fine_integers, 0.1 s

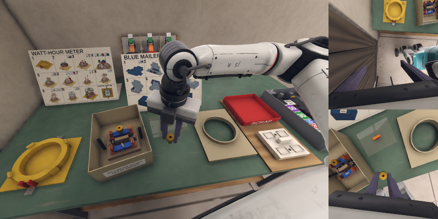R 360 -128 134, 1 1 -100, -65 -76 -1, 29. L 139 507 412, 0 0 -100, 0 -100 0, 128. Base. Head -20 44. Camera 147 -28 488, 68 -25 -69, -34 -94 0
35979,-12831,13397,-29353,10841,-124,2884,13851,50661,41242,31404,6,-10,12800,0,0,0,-3504,7677

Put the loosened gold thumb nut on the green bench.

34132,-16731,10797,-26328,16949,-28,25,13853,50647,41255,31419,4,-7,12800,-1,-1,-2,-3500,7676
